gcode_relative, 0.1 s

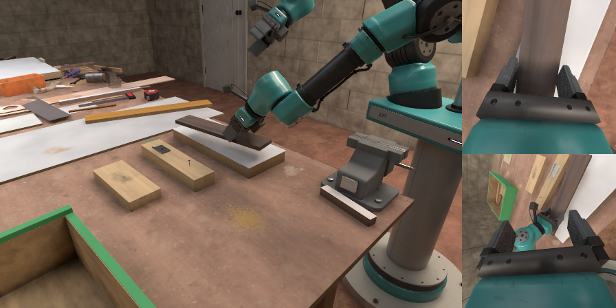R 643 -288 344, 81 3 -58, -38 -73 -57, 94. L 747 -222 101, 29 -57 -77, -90 -44 -1, 69. Camera 1158 552 471, -40 -79 -46, -89 46 -1

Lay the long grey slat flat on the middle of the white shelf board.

T1 G91 G1 X0.0 Y0.1 Z0.0
T2 G91 G1 X-4.5 Y-9.4 Z-5.6 A0.1 B0.3 C-3.1 S59.7
